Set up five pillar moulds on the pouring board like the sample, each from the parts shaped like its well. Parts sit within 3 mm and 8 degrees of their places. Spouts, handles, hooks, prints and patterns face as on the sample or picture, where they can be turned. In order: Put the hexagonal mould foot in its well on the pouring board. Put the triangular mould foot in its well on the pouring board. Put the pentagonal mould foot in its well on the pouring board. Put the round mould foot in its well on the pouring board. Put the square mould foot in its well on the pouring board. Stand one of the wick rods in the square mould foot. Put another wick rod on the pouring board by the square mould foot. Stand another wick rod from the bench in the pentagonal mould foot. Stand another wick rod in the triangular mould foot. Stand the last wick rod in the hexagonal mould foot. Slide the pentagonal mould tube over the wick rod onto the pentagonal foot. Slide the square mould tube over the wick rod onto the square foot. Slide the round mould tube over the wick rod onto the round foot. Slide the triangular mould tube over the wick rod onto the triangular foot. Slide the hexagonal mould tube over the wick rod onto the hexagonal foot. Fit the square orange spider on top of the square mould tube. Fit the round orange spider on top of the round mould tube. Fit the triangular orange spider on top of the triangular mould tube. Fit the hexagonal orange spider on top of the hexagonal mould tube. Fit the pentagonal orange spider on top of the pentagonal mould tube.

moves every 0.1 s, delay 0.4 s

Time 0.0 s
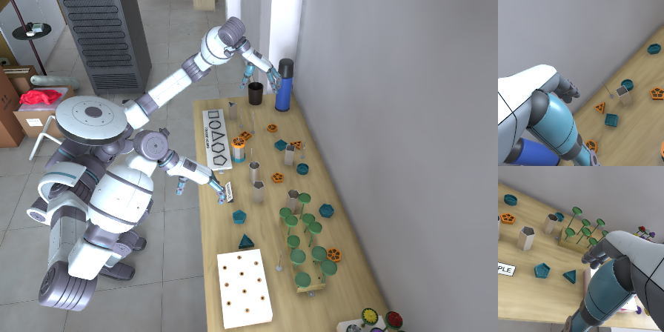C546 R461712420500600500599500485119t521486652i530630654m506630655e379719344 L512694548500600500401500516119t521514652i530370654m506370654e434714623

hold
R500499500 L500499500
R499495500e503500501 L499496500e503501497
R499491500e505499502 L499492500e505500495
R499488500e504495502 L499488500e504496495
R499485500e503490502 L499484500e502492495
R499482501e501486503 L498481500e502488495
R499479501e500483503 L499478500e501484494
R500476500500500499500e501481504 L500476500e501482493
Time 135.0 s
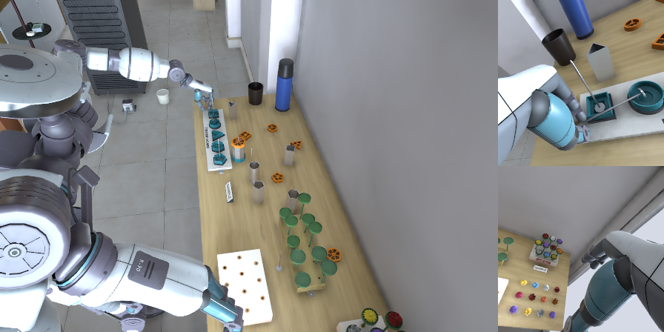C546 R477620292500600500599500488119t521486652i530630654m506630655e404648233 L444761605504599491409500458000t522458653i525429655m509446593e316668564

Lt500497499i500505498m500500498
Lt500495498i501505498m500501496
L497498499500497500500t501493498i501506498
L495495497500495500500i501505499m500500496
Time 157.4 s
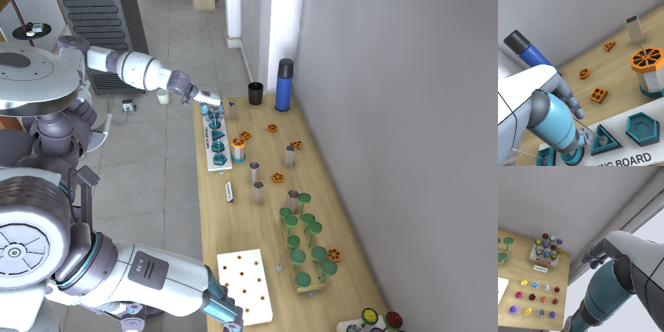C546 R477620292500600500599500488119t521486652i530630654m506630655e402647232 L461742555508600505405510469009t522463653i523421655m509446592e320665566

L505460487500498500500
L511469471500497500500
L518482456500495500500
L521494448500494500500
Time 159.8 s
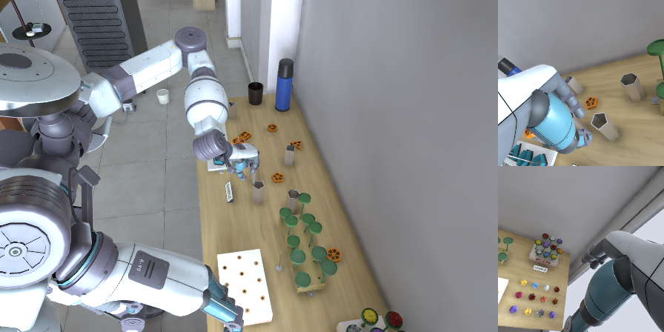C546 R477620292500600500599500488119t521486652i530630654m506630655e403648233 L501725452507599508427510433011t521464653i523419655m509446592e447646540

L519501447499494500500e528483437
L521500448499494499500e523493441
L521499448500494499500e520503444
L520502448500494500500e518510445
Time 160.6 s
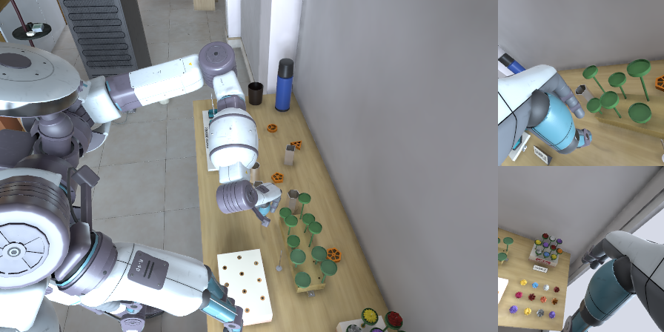C546 R477620292500600500599500488119t521486652i530630654m506630655e403648233 L518726407505599509440510421011t521464653i523419655m509446592e476635489

L507516480500498499500e504522479
L504511492e502517493
hold
L500500501499500499500
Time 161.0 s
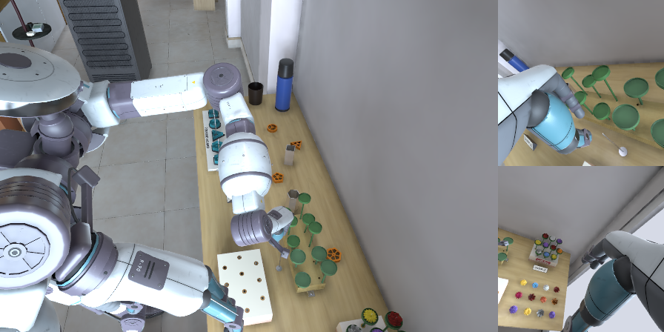C546 R477620291500600500599500488119t521486652i530630654m506630655e403648233 L526729386504600509446510416011t521464653i523419655m509446592e482641466

hold
hold
L500501500
hold
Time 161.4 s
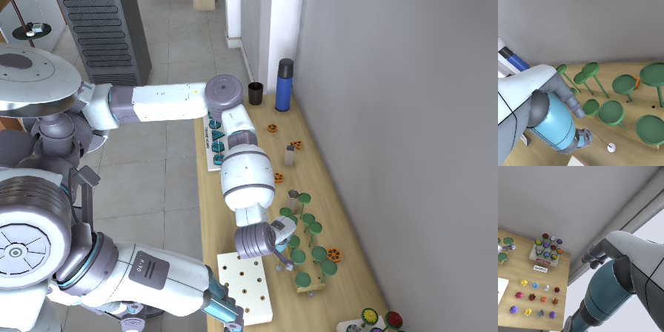C546 R477620292500600500599500488119t521486652i530630654m506630655e403648233 L527732383505599509448510415011t521464653i523419655m509446592e483647460

hold
L501501501
hold
L500500500
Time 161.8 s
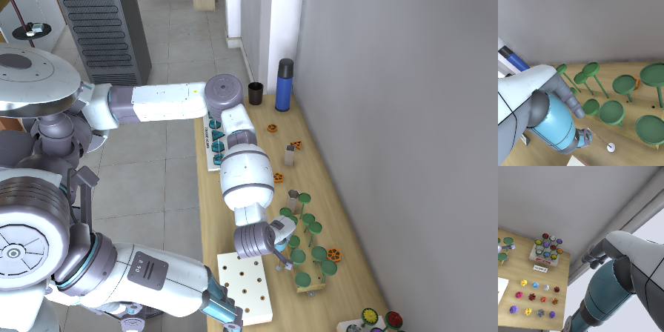C546 R477620291500600500599500488119t521486652i530630654m506630655e403648233 L527732383506599508448510415011t521464653i523419655m509446592e483647461

hold
hold
L500506500
L499512500
L499516500e501517500
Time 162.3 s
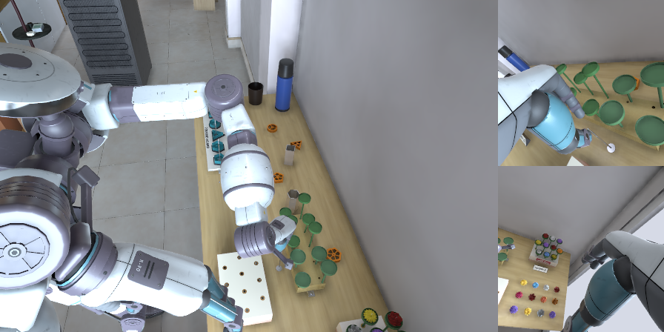C546 R477620292500600500599500488119t521486652i530630654m506630655e403648233 L527733383506599508448510415011t521464653i523419655m509446592e483647461

L500516500e501519499
L501518500e500523501
L500518500500500500500e500520500
L499517500
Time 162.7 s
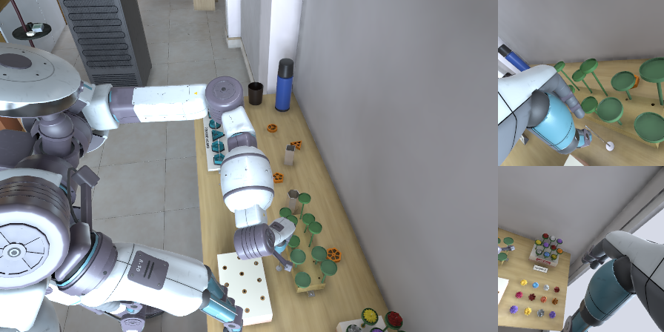C546 R477620292500600500599500488119t521486652i530630654m506630655e403648233 L527736383505600508448510415011t521464653i523419655m509446592e483649461

L500513500
L500507500
L500503500
hold
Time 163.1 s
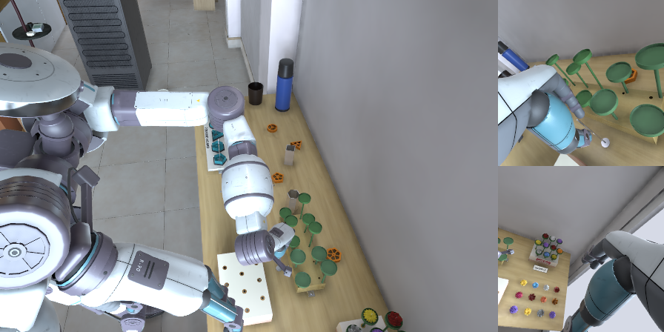C546 R477620292500600500599500488119t521486652i530630654m506630655e403648233 L527743383505600509448510415011t521464653i523419655m509446592e483658461

hold
hold
hold
L500499500
hold
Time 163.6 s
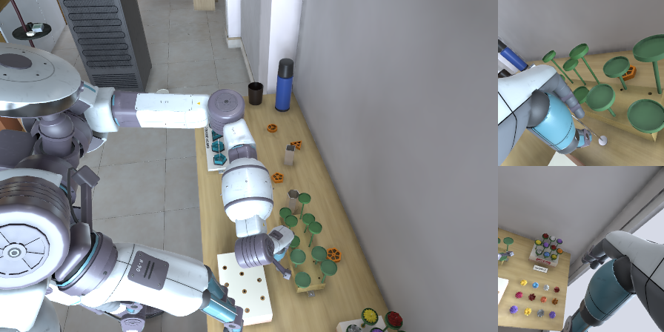C546 R477620292500600500599500488119t521486652i530630654m506630655e403648233 L527746383505599509448510415011t521464653i523419655m509446592e483660460

L500499499
hold
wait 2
L500501501t500496500i500504500
Lt500497499i500502499
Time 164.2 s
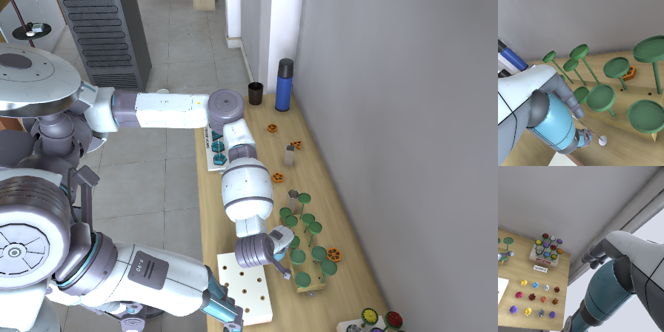C546 R477620292500600500599500488119t521486652i530630654m506630655e403648233 L527746383505599508448510415011t521464653i523419655m509446592e483660460

L500501500t500494499i500505499m500500497
Lt500498500i500502500m500500501
Lt500497501i500502501
Li500503501
Lt500496500i501504500
Lt500494500i501506500
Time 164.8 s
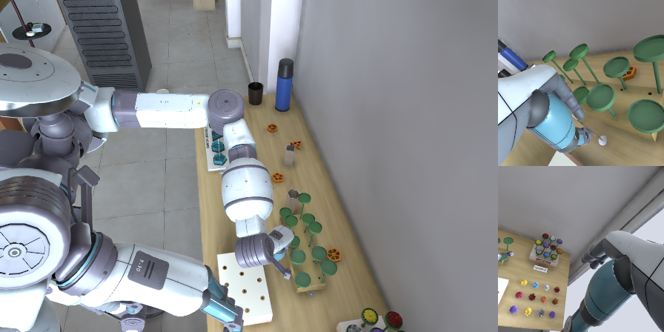C546 R477620292500600500599500488119t521486652i530630654m506630655e403648233 L527746383505599508448510415006t522461653i524423654m509446592e483660460

Lt500494500i501506500
Lt499495500i500505500
Lt500495500i501506500
Lt500496499i500504499m500500499
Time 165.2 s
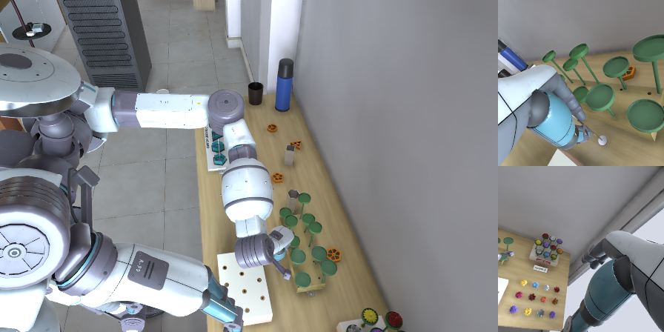C546 R477620292500600500599500488119t521486652i530630654m506630655e403648233 L527746383505599508448510415001t522458654i524426655m509446593e483660460

Lt501495498i501505498m500500496
Lt501494498i501506498
L500496500t501492498i501507498m500500496
L500490500t501493498m500500496
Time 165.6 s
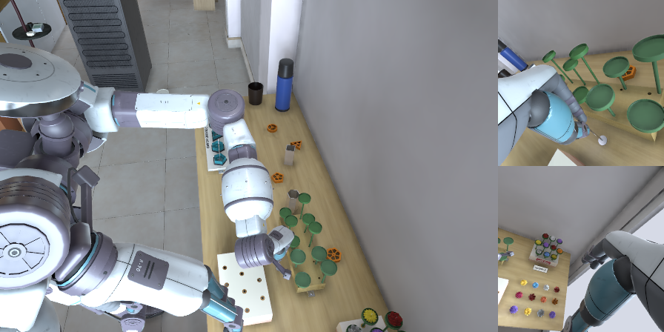C546 R477620292500600500599500488119t521486652i530630654m506630655e403648233 L527746383505599508448510415000t521452654i524431656m509446593e483660460

L500485500m500500496
L499484500
L499489501m500499497
hold
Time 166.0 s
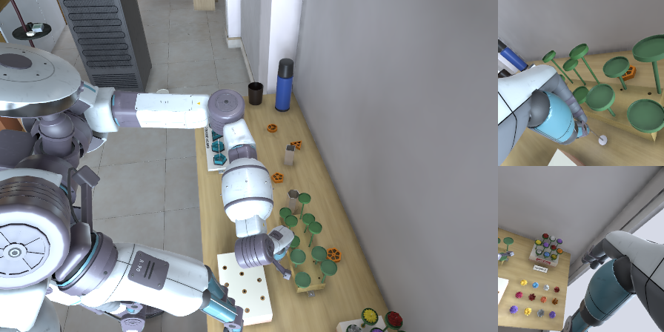C546 R477620292500600500599500488119t521486652i530630654m506630655e403648233 L527746383505599509448510415000t521451653i525432655m509446589e483660460

hold
hold
L500493500e500491499
L499485501e500477498
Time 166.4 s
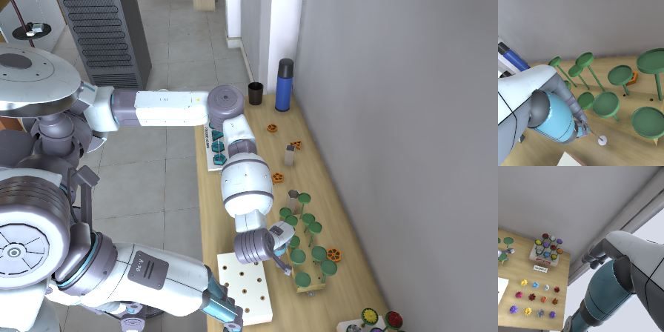C546 R477620292500600500599500488119t521486652i530630654m506630655e403648233 L527740383505599508448510415000t521451653i525432656m509446585e483657462

L498476505500501500500e499467502
L495473512e497470512
L491470522500503500500e495473527
L487472532500504501500e493476539
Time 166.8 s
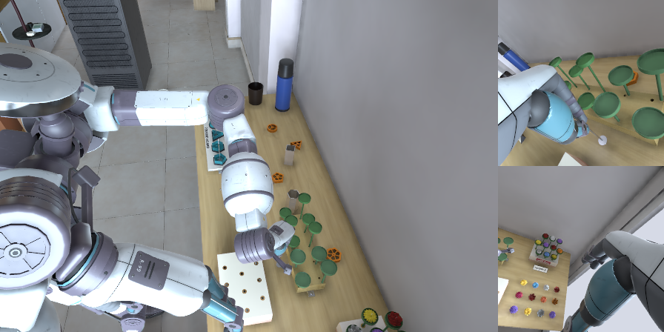C546 R477620292500600500599500488119t521486652i530630654m506630655e403648233 L527739383505600509448510415000t521451653i525432656m509445583e483656462

L483478541500505501500e491481548
L482482547500506501500e487482554
L480487550500507501500e484493559
L479489551500506500500
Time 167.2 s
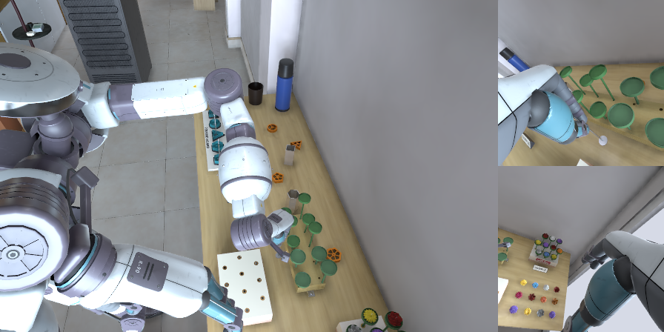C546 R477620291500600500599500488119t521486652i530630654m506630655e402648232 L525728388506599509446511417000t521451653i525432655m509445583e482643467

L478493552500506501500
L479492551500507501500e473490557
L479493551500507501500e469489557
L479492551500506500500e465489556
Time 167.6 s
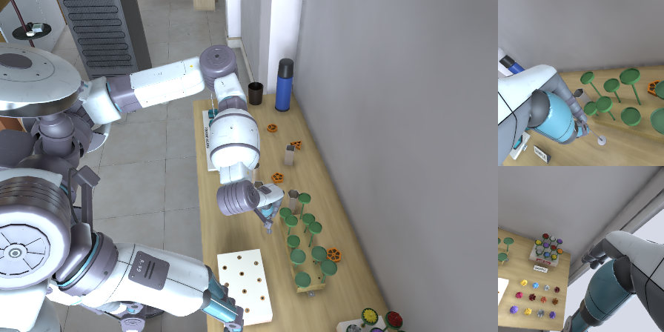C546 R477620292500600500599500488119t521486652i530630654m506630655e403648233 L517719407506600507438510422000t521451653i525432655m509445583e476636489

L479492551500506501500e461493556
L479491551500506501500e457493553
L478493551500506501500e452497554
L479492551500507500500e446499553
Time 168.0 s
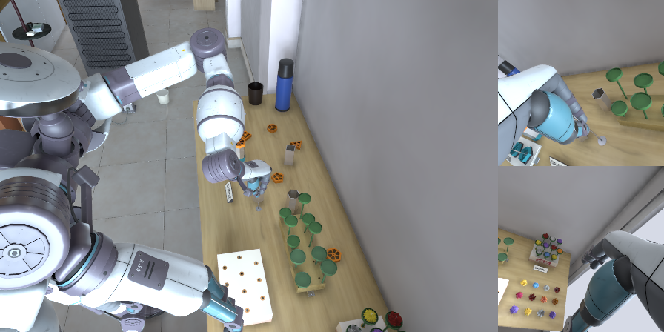C546 R477620292500600500599500488119t521486652i530630654m506630655e403648233 L508716428507600506431509428000t521451653i525432655m509445583e465633514

L479492551500507500500e441501551
L479492551500506501500e436505550
L479492551500506501500e432509545
L479491551500506500500e425510543
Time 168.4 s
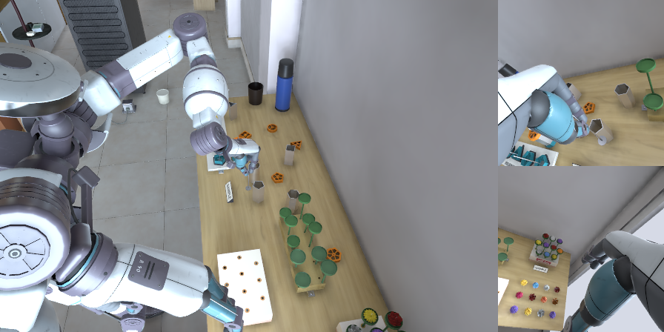C546 R477620292500600500599500488119t521486652i530630654m506630655e403648233 L499713450507600505425509435000t521451653i525432655m509445583e447631537

L478493551500507500500e421516537
L479491551500507500500
L479492551500506500500
L479493551500506500500
